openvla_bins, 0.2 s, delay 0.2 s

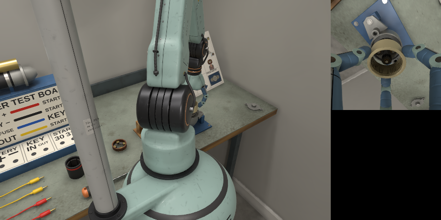R 107 -25 1075, 0 81 58, 50 -50 70, 53, tips 0 -34 146, 31 18 146, -30 17 146. Base. Camera 744, -1 -81 -59

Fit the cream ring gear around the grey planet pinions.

128 131 130 128 128 128 69 128 128 128 128 128 128 128 128 128 128 128 128
